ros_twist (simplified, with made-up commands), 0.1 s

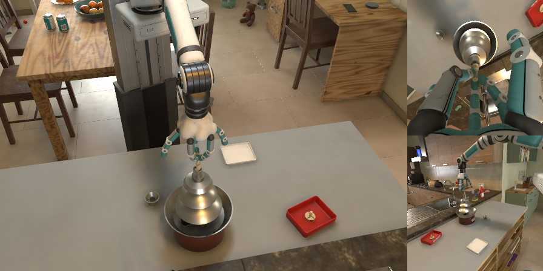R 748 -185 366, 1 -1 -100, 96 -26 1, 6, tips 0 -11 146, 89 -29 145, 7 9 146, -7 9 146, -89 -29 145. Base. Camera 1384 -542 1096, -64 38 -67, 51 86 0

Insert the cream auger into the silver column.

twist: {linear: {x: -0.001, y: -0.003, z: -0.076}, angular: {x: -0.03, y: 0.05, z: 0.00}}
gripper: {position: 0.000}
thumb: {thumb_x: 0.000, thumb_y: 0.000, thumb_z: 0.000}
index: {index_x: 0.000, index_y: 0.000, index_z: 0.000}
middle: {middle_x: 0.000, middle_y: 0.000, middle_z: 0.000}
ring: {ring_x: 0.000, ring_y: 0.000, ring_z: 0.000}
little: {little_x: 0.000, little_y: 0.000, little_z: 0.000}
cmd_vel: {linear: {x: 0.000, y: 0.000}, angular: {z: 0.00}}
